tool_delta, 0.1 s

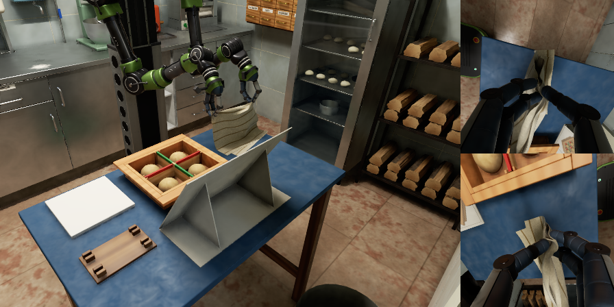R -37 568 1172, 11 98 -14, -57 17 80, 0, tips 0 8 140, 12 26 145, -12 20 146. L 110 568 1336, 14 98 -10, 81 -18 -56, 1, tips 0 15 144, 12 -9 144, -12 1 146. Base. Camera 731, 2 54 84, 100 -3 0

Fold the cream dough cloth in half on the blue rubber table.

R509555534495500500500t500501499i500500500m500494498 L509446534504500500499t500492497i500502499m500509496 B500500500
